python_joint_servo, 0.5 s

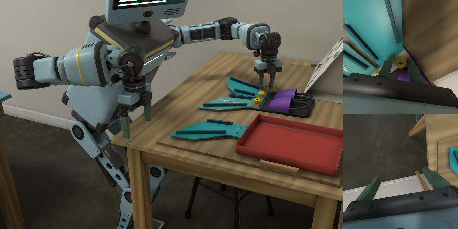R joints 33 108 13 113 112 -96 26, 384 -458 169, 0 0 -100, 0 100 0, 110. L joints 127 43 -93 84 -86 91 -10, 587 280 53, 1 0 -100, 77 64 0, 38. Torso joints 353. Base. Camera 963 -1298 703, -43 79 -44, 88 47 -3
right.servo_j([0.570, 1.877, 0.229, 1.975, 1.957, -1.680, 0.456])
right.gripper.move(0.110)
left.servo_j([2.214, 0.759, -1.622, 1.474, -1.499, 1.592, -0.168])
left.gripper.move(0.038)
torso.move(0.353)
base.move(0.000, 0.000, 0.000)

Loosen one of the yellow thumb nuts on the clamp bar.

right.servo_j([0.568, 1.876, 0.228, 1.975, 1.956, -1.679, 0.456])
left.servo_j([2.195, 0.760, -1.596, 1.475, -1.514, 1.603, -1.305])
